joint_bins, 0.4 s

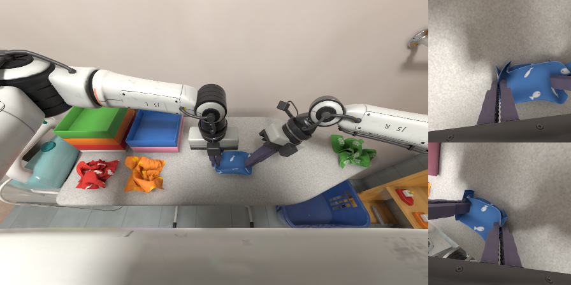R joints 76 59 -91 117 -79 59 -138, 368 -121 898, -8 52 -85, 12 -84 -52, 4. L joints 89 15 -100 105 -93 78 -91, 374 -6 894, 0 -4 -100, -3 -100 4, 5. Torso joints 387. Base. Head 0 55. Camera 142 0 1345, 57 0 -82, 0 -100 0

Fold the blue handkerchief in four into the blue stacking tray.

128 128 128 128 128 128 128 13 128 128 128 129 127 127 127 0 128 128 128 128 128 128
